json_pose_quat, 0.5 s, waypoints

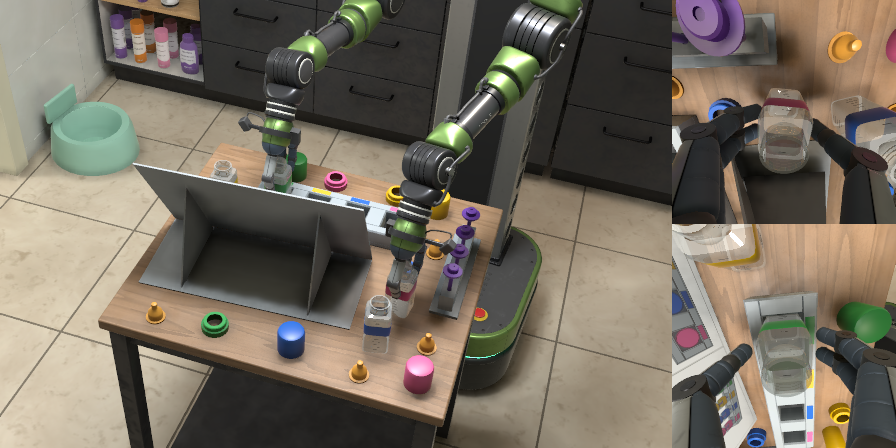R 553 -272 84, -3 0 -100, -99 -11 3, 67, tips 0 -43 145, 12 42 147, -12 41 147. L 708 64 76, 0 0 -100, 100 -2 0, 45, tips 0 31 145, 12 -30 147, -12 -30 147. Base. Camera 1864 383 1299, -69 -27 -68, -41 91 4
{"right": {"position": [0.553, -0.272, 0.084], "rotation": [0.011, 0.745, -0.667, -0.009], "gripper": 0.067, "thumb": [0.000, -0.043, 0.145], "index": [0.012, 0.042, 0.147], "middle": [-0.012, 0.041, 0.147]}, "left": {"position": [0.708, 0.064, 0.076], "rotation": [0.001, -0.715, -0.699, -0.001], "gripper": 0.045, "thumb": [0.000, 0.031, 0.145], "index": [0.012, -0.030, 0.147], "middle": [-0.012, -0.030, 0.147]}, "base": [0.000, 0.000, 0.000]}

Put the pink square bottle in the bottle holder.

{"right": {"position": [0.553, -0.273, 0.104], "rotation": [0.010, 0.745, -0.666, -0.008], "gripper": 0.068, "middle": [-0.012, 0.042, 0.147]}, "left": {"position": [0.706, 0.063, 0.097], "rotation": [0.001, -0.718, -0.696, -0.001], "gripper": 0.027, "thumb": [0.000, 0.005, 0.137], "index": [0.012, -0.009, 0.141], "middle": [-0.012, -0.009, 0.141]}}
